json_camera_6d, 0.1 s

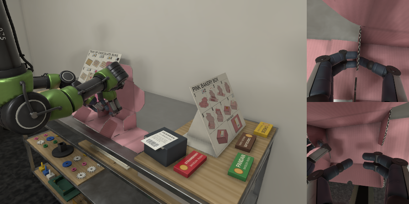R -198 47 915, -2 80 60, 75 40 -52, 20, tips 0 -19 130, 12 18 130, -12 18 131. L -278 50 1065, 38 60 70, 75 25 -61, 0, tips 0 7 128, 12 -8 130, -12 -8 130. Base. Camera 463, 2 -94 -35
{"right": {"position": [-0.198, 0.047, 0.915], "rotation": [0.656, -0.442, 0.612, 0.755, 0.403, -0.518], "gripper": 0.020, "thumb": [0.000, -0.019, 0.130], "index": [0.012, 0.018, 0.130], "middle": [-0.012, 0.018, 0.131]}, "left": {"position": [-0.278, 0.050, 1.065], "rotation": [0.544, -0.759, 0.358, 0.750, 0.249, -0.613], "gripper": 0.000, "thumb": [0.000, 0.007, 0.128], "index": [0.012, -0.008, 0.130], "middle": [-0.012, -0.008, 0.130]}, "base": [0.000, 0.000, 0.000]}

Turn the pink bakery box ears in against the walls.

{"right": {"position": [-0.198, 0.046, 0.914], "rotation": [0.655, -0.440, 0.614, 0.755, 0.403, -0.517], "gripper": 0.020, "thumb": [0.000, -0.019, 0.130], "index": [0.012, 0.018, 0.131], "middle": [-0.012, 0.018, 0.131]}, "left": {"position": [-0.279, 0.057, 1.067], "rotation": [0.548, -0.754, 0.363, 0.749, 0.249, -0.614], "gripper": 0.000, "thumb": [0.000, 0.001, 0.124], "index": [0.012, -0.002, 0.127], "middle": [-0.012, -0.001, 0.126]}, "base": [0.000, 0.000, 0.000]}
